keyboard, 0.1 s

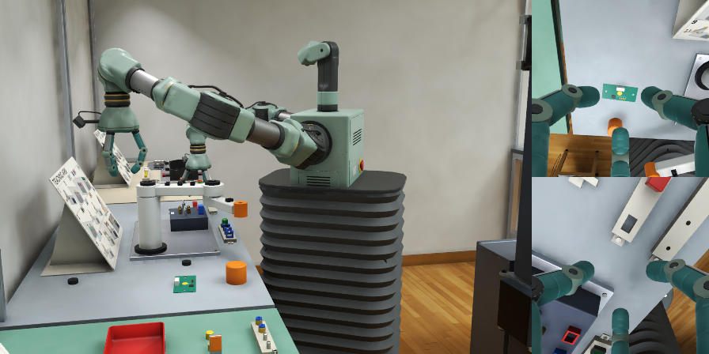R -252 440 2080, 1 100 -1, 98 -1 19, 55, tips 0 -36 147, 31 18 147, -31 18 146. L -351 224 1346, 0 100 0, -70 0 71, 45, tips 0 30 147, 26 -15 146, -26 -15 146. Base. Camera 522, 0 18 98, 100 1 0

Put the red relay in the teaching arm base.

R> a4 f7 w22
